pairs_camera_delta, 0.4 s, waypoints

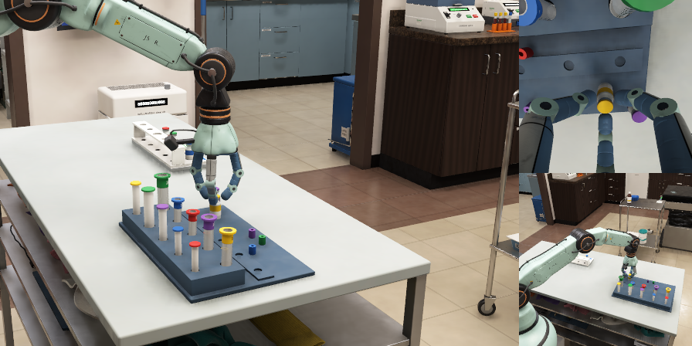R -89 42 1428, -2 95 31, 10 -30 95, 25, tips 0 -20 147, 18 10 147, -18 10 147. Base. Camera 540, 2 -95 -31

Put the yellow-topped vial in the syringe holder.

position x=+0 y=+2 z=+0 rotation rx=+0.0 ry=+0.0 rz=-0.1 grip=-25 thumb thumb_x=+0 thumb_y=+8 thumb_z=+0 index index_x=-7 index_y=-4 index_z=+0 middle middle_x=+8 middle_y=-5 middle_z=+0 | base forward=+0 left=+0 turn_left=+0.0
